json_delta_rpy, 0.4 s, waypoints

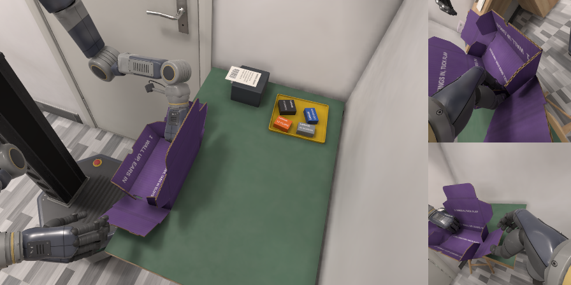R 449 -251 967, 14 76 -63, 97 3 25, 47, tips 15 16 124, 21 78 125, 4 77 125, -12 78 122, -28 80 109. L 514 89 840, 30 9 -95, -2 100 9, 0, tips 16 -38 124, 21 -50 126, 4 -49 124, -12 -46 120, -27 -48 108. Base. Camera 778 -391 1605, -19 56 -81, 94 35 2

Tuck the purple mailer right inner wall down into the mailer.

{"right": {"position": {"x": 1.4, "y": -1.1, "z": -1.4}, "rotation": {"roll": 0.8, "pitch": 0.2, "yaw": -0.9}, "thumb": {"thumb_x": 0.0, "thumb_y": 0.8, "thumb_z": -0.1}, "index": {"index_x": 0.0, "index_y": -0.2, "index_z": 0.2}, "middle": {"middle_x": 0.0, "middle_y": -0.2, "middle_z": 0.0}, "ring": {"ring_x": 0.0, "ring_y": -0.3, "ring_z": 0.0}, "little": {"little_x": 0.1, "little_y": -0.2, "little_z": 0.0}}, "left": {"position": {"x": -0.2, "y": -0.3, "z": -7.7}, "rotation": {"roll": 0.2, "pitch": 0.6, "yaw": -0.2}, "thumb": {"thumb_x": 2.9, "thumb_y": -30.7, "thumb_z": -15.7}, "index": {"index_x": -2.3, "index_y": 19.5, "index_z": -9.2}, "middle": {"middle_x": -0.1, "middle_y": 3.9, "middle_z": -2.2}, "ring": {"ring_x": 0.4, "ring_y": 1.1, "ring_z": -0.5}, "little": {"little_x": -0.6, "little_y": 0.2, "little_z": 0.3}}, "base": {"forward": -0.1, "left": 0.0, "turn_left": 0.0}}
